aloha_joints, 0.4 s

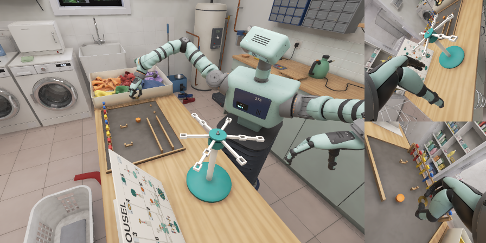R joints 52 125 -57 101 140 -44 -5, 438 -535 146, 2 0 -100, 100 8 2, 10, tips 15 23 91, 15 54 92, 5 38 53. L joints -55 134 90 74 164 -96 -9, 503 293 309, 1 1 -100, -47 88 0, 81, tips 13 10 103, 18 -89 104, 3 -90 105. Torso joints 201. Base. Camera 935 231 647, -61 -51 -60, -66 75 2
[-0.961, 2.335, 1.576, 1.292, 2.866, -1.683, -0.165, 1.00, 0.013, 0.010, 0.103, 0.018, -0.089, 0.104, 0.003, -0.090, 0.105, 0.904, 2.183, -0.998, 1.768, 2.444, -0.765, -0.091, 0.13, 0.015, 0.023, 0.091, 0.015, 0.054, 0.092, 0.005, 0.038, 0.053, 0.201, 0.000, 0.000, 0.000]

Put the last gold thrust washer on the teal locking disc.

[-0.961, 2.335, 1.576, 1.292, 2.866, -1.682, -0.165, 1.00, 0.013, 0.010, 0.103, 0.018, -0.089, 0.104, 0.003, -0.090, 0.105, 0.799, 2.187, -0.622, 1.961, 2.229, -0.896, 0.423, 0.00, 0.015, 0.030, 0.087, 0.016, 0.047, 0.089, 0.005, 0.038, 0.052, 0.201, 0.000, 0.000, 0.000]
